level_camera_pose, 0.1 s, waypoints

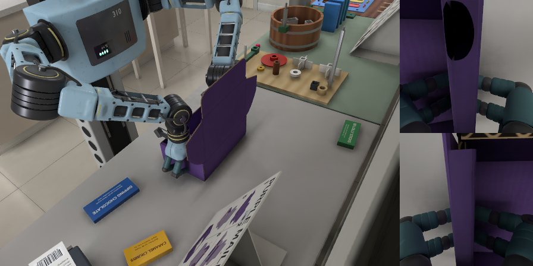R -106 683 588, -3 100 -4, 59 4 81, 8, tips 19 -10 107, 19 14 106, -19 14 106, -19 -9 105. L 45 687 783, 11 98 14, 59 -18 79, 12, tips 19 5 106, 19 -24 108, -19 -24 108, -19 5 107. Base. Camera 1486, -6 67 74, 100 8 0
R473671397497600496559504581008t500500500i500500500m500500500r500500500 L511672446511598514559482579012t500500500i500500500m500500500r500500500 B500500500

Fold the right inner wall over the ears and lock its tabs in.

R474671397499600499559502581003t500502499i500497499m500497499r500504500 L511673446512598515559481578015i500496502m500498502
